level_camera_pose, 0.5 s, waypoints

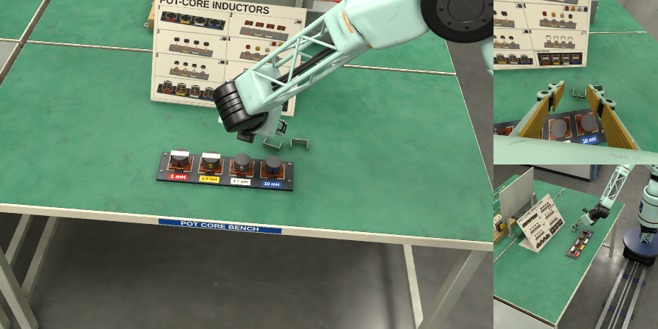R 90 957 1042, 22 73 64, 94 1 -33, 61. Base. Camera 1065, 3 73 68, 100 -5 0
R522739511522573564594501467061 B500500500

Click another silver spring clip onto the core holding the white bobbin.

R528744513530561573592500462061
